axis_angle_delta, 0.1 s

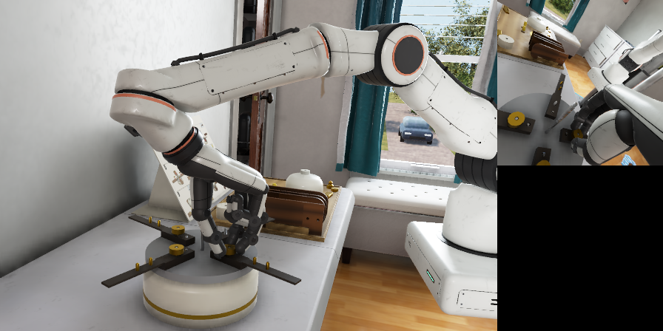R 573 224 126, -7 -3 -100, -78 -63 7, 12, tips 17 50 176, 34 82 177, 8 85 177, -14 60 80, -31 59 72. Base. Camera 479 927 432, 9 -97 -23, -99 -10 5

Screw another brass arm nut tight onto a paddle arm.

position: 0.0 0.0 0.1; rotation: 0.08 0.02 -1.00 0.3; gripper: 0.1; thumb: 0.9 1.6 -0.5; index: -0.2 -0.7 -0.2; middle: 0.0 -0.9 -0.3; ring: -0.1 0.1 -0.1; little: 0.1 0.0 0.0
base: 0.0 0.0 0.0
